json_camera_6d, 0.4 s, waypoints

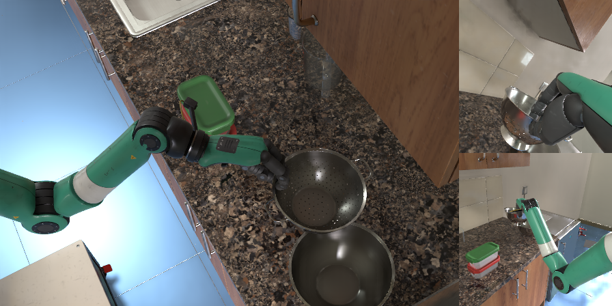R 94 49 1297, 58 54 61, 77 -11 -63, 0, tips 22 50 152, 30 68 155, 5 69 155. Camera 1385, -8 -51 -86
{"arm": {"position": [0.094, 0.049, 1.297], "rotation": [0.271, -0.835, 0.478, 0.767, -0.112, -0.631], "gripper": 0.000, "thumb": [0.022, 0.050, 0.152], "index": [0.030, 0.068, 0.155], "middle": [0.005, 0.069, 0.155]}}

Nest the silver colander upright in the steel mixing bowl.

{"arm": {"position": [0.132, 0.159, 1.231], "rotation": [0.145, -0.854, 0.499, 0.775, -0.216, -0.594], "gripper": 0.000, "thumb": [0.025, 0.076, 0.141], "index": [0.029, 0.050, 0.147], "middle": [0.006, 0.059, 0.150]}}
